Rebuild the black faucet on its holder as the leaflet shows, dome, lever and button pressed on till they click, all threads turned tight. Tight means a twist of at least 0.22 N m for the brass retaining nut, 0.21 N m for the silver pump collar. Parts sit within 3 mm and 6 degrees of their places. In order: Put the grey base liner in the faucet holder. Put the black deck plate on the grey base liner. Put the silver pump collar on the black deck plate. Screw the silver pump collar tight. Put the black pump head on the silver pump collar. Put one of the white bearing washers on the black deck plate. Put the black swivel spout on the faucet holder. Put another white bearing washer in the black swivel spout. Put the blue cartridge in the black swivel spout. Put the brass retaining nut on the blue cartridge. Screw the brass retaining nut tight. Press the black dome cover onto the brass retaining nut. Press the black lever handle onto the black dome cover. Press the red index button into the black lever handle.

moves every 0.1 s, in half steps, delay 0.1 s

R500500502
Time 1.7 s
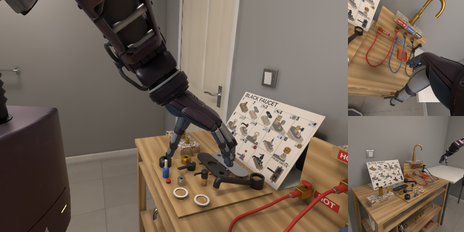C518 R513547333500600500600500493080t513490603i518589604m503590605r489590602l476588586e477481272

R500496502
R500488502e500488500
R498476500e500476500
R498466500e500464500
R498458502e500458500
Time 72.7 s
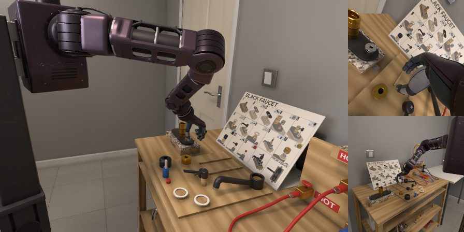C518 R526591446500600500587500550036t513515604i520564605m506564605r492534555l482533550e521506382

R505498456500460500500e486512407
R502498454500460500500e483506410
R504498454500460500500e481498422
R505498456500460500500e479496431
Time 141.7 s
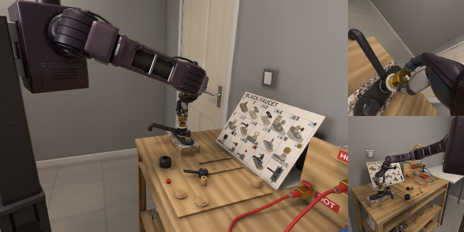C518 R515583493504600502450500587035t512516604i518563605m503564606r489558602l477559591e513526410

R496510501
R498510498
R498510498
R498510500
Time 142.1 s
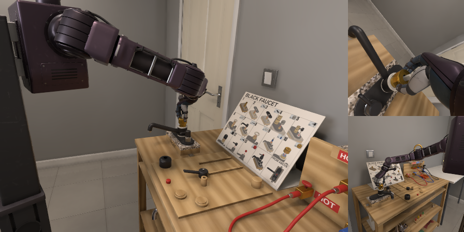C518 R515586493504600502450500587035t512516604i518563605m503564606r489558602l477559591e512527411

R496510501
R496510501
R498506498
R498498498
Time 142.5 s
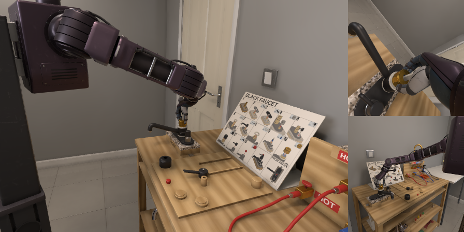C518 R515588493504600503450500587035t512516604i518563605m503564606r489558602l477559591e511528411

Rt502520495i499489498m501491497
hold
hold
hold
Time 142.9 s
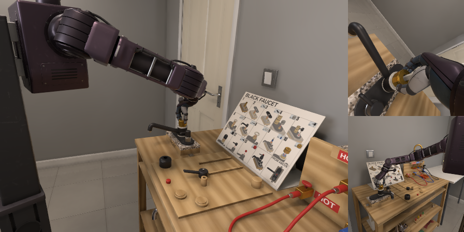C518 R515587493504600502450500587036t512515604i518564605m503565605r489558602l477559591e511528411

hold
Rt501514497i499491499m500494498
Rt500504500i500498500m500498500
Rt500499500i500501500m500501500r500501500l500501500
Rt500497500i500503500m500503500r500504500l500504500
Rt500494500i500505500m500505500r500507500l500507500
Rt500488500i500511500m500511500r500515500l500515500
Rt500491500i500508500m500507500
Rt500495500i500504500m500503500
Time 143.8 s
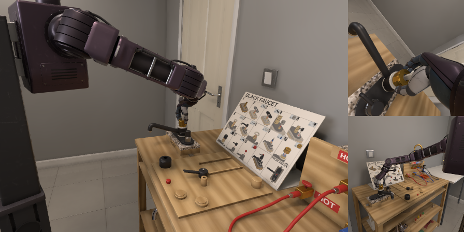C518 R515587493504600502450500587056t512506605i518574605m503574606r489571602l477573592e511528411

Rl500502500
Rl500501500
R495498505
R490500521497498505500
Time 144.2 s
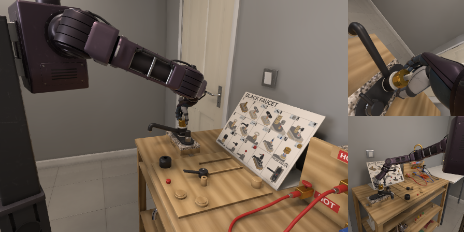C518 R515587494504600502450500587056t512505605i518574605m503574606r489574602l477576591e511528411

R484502530493498508500
R472502524
R466500511
R464498512t501508501
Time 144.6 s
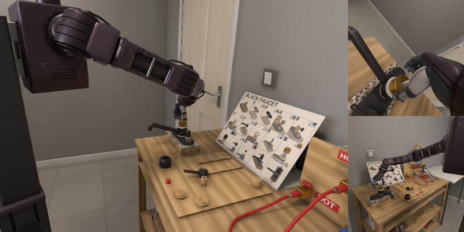C518 R511588497501600499450501586064t512497604i518574605m503574606r489574602l477576591e509528416

R467498526502500502500t501511501
R479498537t499513501
R496498540t495515500
R518500535t492514500
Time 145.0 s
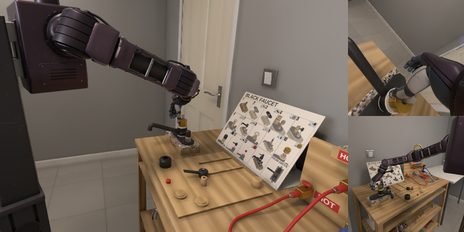C518 R507588502500600500450500587056t523504605i518574605m503574606r489574602l477576591e506529421

R532500524
R538502504t488501500
R536502486t490495500
R527502472t492490500
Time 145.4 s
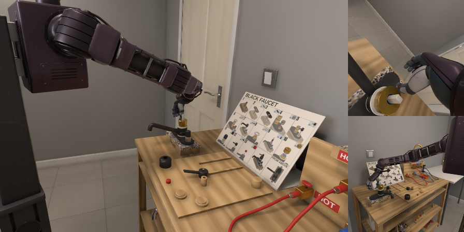C518 R513588505500600500450500586041t510520604i518574605m503574606r489574602l477576591e504528426

R517502464t496486500
R500502461t502483501
R482502463t506484501
R466500475t510488501e519498465
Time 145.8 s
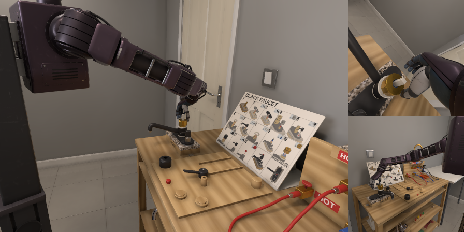C518 R514588498501600500449500586060t501500603i518574605m503574606r489574602l477576591e508529419

R459498490t514495501e510496481
R461498510t514501501
R467500526t511505501
R481500535t505508500
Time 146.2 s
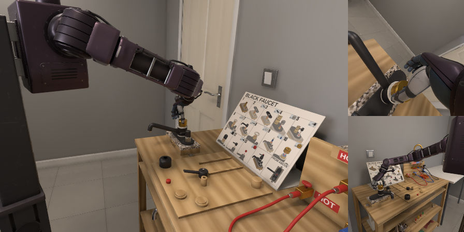C518 R508588500500600500450500586065t520496604i518574605m503574606r489574602l477576591e508528418

R498500537t499510500
R515498532t497509500
R529500522t491507501
R538500506t488503501
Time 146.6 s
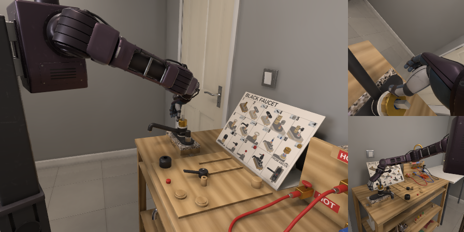C518 R509588505500600500450500587050t527510603i518574605m503574606r489574602l477576591e504528425

R539502490t486497501
R533502472t486491501
R522504460t487485500
R504506454t493479500
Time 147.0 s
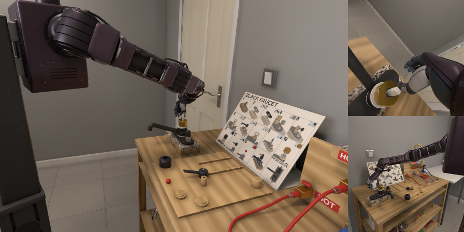C518 R515587503500600500450500586040t506521603i518574605m503574606r489574602l477576591e506527424

R485506458t500476500
R467504470t506481500
R459500490t511490501
R461498510t511497501
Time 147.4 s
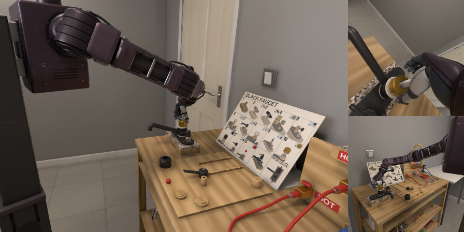C518 R511588497501600500450500586067t504494602i518574605m503574606r489574602l477576591e509529416

R471498525t511503502
R483500534t508508501
R498500537t502512501
R515498534t496513501
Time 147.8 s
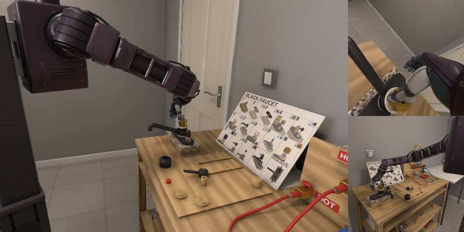C518 R507588502500600500450500587065t524496603i518574605m503574606r489574602l477576591e506529421

R530498524t490512501
R539500508t487508501
R541502491t485501501
R533504474t486493500
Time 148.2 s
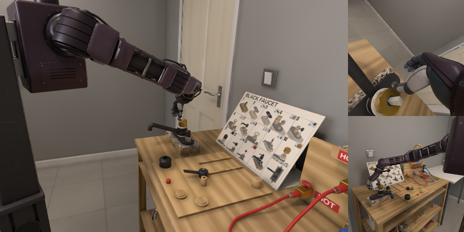C518 R512587506500600500450500587042t520519603i518574605m503574606r489574602l477576591e504528426

R523504462t487486500e521498467
R505504456t491480500
R486504456t498476501
R469504470t505479501
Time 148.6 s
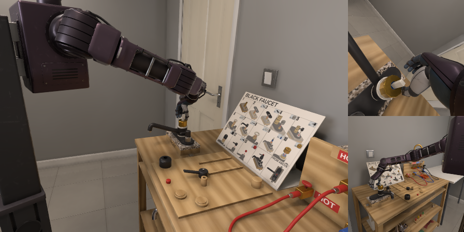C518 R515587499501600500449500586054t497507602i518574605m503574606r489574602l477576591e508528419

R461502488t511488501
R461500510t514496501
R467500526t514502501
R481500535t511508501
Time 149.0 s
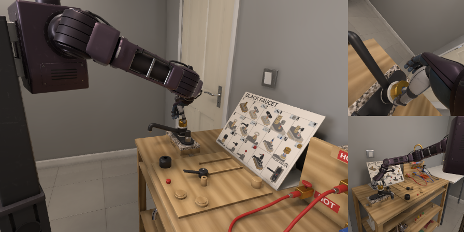C518 R508588499501600500450500586070t514491603i518574605m503574606r489574602l477576591e508529418

R498500537t503512501
R513498534t497513501
R526498525t495510501
R534496513t488510501
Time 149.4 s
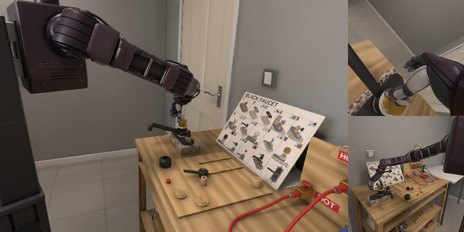C518 R509588503500600499450500587064t533497602i518574605m503574606r489574602l477576591e505529424

R535496503t484510502
R533496491t477508503
R528496480t473507503
R517498474t469504503
